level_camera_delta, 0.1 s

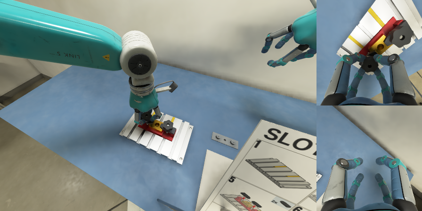R 337 167 318, 6 86 50, 88 20 -44, 43, tips 0 -28 123, 28 0 123, 0 28 123, -28 0 123. L -40 330 212, 0 100 -2, 89 -1 -45, 27, tips 0 21 122, 20 0 122, 0 -19 122, -20 0 122. Base. Head -6 52. Camera 411, 0 79 61, 100 0 0

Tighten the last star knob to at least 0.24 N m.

R500500500i500500500m500500500r500500500 L500499500500554499485t500485493i479500489m500519489r520500490 B500500500
